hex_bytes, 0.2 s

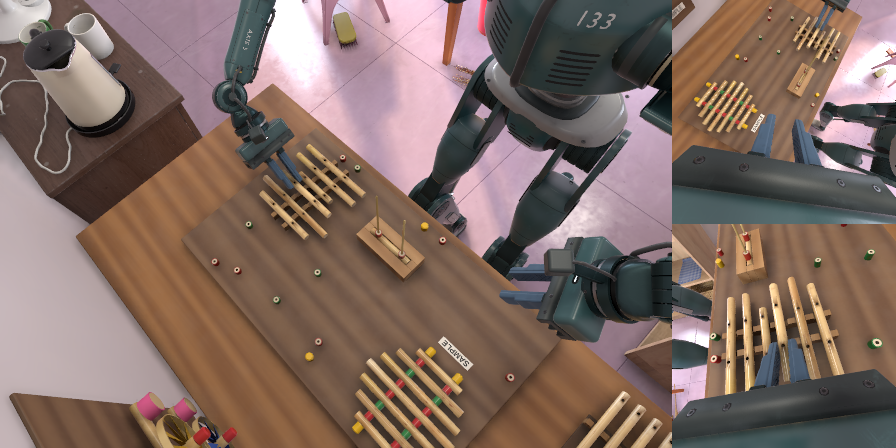R -180 835 485, 48 72 -51, -73 0 -68, 13. L 177 606 173, -50 82 28, 49 0 87, 25. Base. Camera 1721, -9 91 41, 99 10 0

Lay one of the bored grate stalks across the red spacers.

9B974E77D8137FF7ECFFF800800800800800800C63800800800
